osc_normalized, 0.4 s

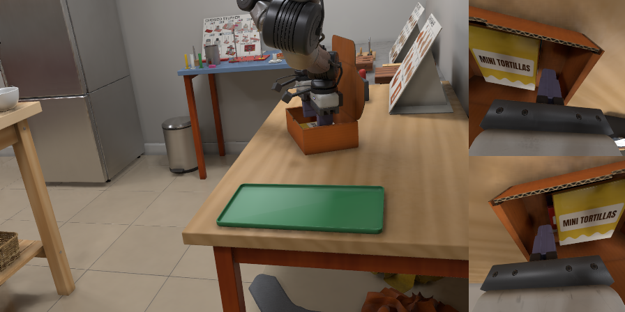R -16 -44 62, -1 7 -100, -11 99 7, 0. L -35 106 63, 1 -7 -100, -11 99 -8, 0. Base. Camera -218 -1288 469, -4 94 -35, 99 0 -12

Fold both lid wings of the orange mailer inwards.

[0.012, -0.376, 0.410, 0.419, 0.040, -0.001, 1.00, -0.070, 0.368, 0.409, -0.406, -0.043, 0.000, 1.00, 0.000, 0.000, 0.000]
